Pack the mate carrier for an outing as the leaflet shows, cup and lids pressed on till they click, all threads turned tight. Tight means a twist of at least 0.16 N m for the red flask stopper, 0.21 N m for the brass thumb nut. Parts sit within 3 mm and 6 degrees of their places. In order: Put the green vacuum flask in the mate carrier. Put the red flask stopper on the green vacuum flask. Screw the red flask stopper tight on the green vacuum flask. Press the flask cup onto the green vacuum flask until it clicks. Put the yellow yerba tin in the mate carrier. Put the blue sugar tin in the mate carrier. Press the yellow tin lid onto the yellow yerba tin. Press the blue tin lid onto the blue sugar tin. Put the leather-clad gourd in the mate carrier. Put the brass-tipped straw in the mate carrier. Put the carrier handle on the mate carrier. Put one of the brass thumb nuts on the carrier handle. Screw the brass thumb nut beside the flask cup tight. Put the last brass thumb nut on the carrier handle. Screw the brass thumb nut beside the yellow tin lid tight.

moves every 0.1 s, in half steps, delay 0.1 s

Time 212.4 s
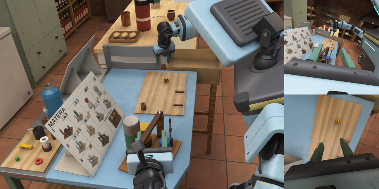C535 R516687588493597525595499530051e597632578 L499636392505507600600496496057e546686316

R515584561503496502500
R517584559504496501500
R513578554504496501500e506520502
R511568547503498502500e500512500
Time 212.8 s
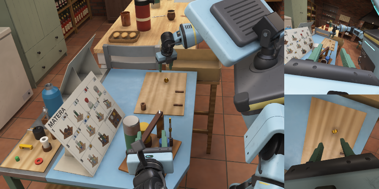C535 R519706601492596527595499533054e599637579 L499636392505507600600496496057e546686316

R507546533503498502500e500512500
R504528521
R503516510
R499502502
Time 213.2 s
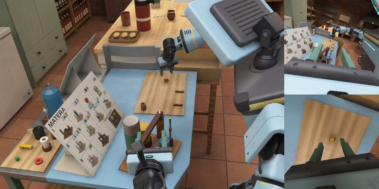C535 R520713607490595528594500533054e598640579 L499636392505507600600496496057e546686316

hold
hold
R500502500496500499500
R500506500492500497500
